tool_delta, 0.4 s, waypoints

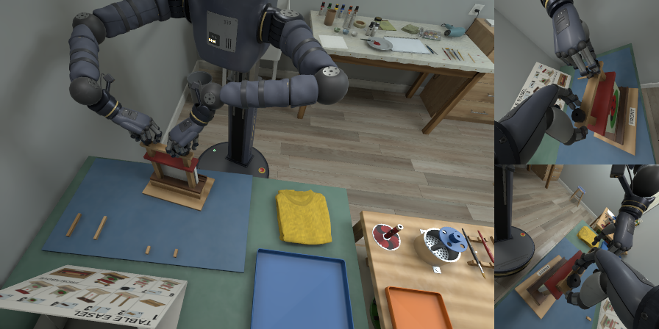R -301 624 568, 0 100 0, 100 0 2, 44, tips 15 17 124, 24 76 126, 6 76 125, -10 40 66, -21 39 60. L -166 627 528, 0 100 0, 89 0 45, 44, tips 15 -18 124, 24 -76 125, 6 -76 125, -10 -40 66, -22 -39 59. Base. Camera 922, 5 80 60, 100 -6 0

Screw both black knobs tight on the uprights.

R500500502500501408499t500500500i500499500m500500500r500500500l500500500 L500498500501500408499t500500500i500501500r500500500l500500500 B500500500
